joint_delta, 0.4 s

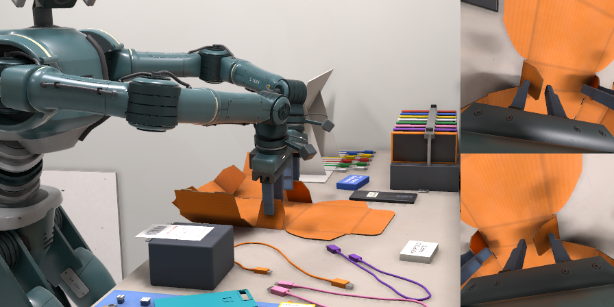R joints 85 21 -95 79 -86 72 -108, 513 -30 45, -1 21 -98, -26 -94 -20, 45. L joints 88 31 -99 79 -81 69 -148, 539 111 49, 2 -24 -97, -25 -94 23, 32. Torso joints 363. Base. Camera 659 -1480 432, -16 97 -19, 99 15 -3

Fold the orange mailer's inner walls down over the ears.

R516465483415556629454479 L543558441646355483629498
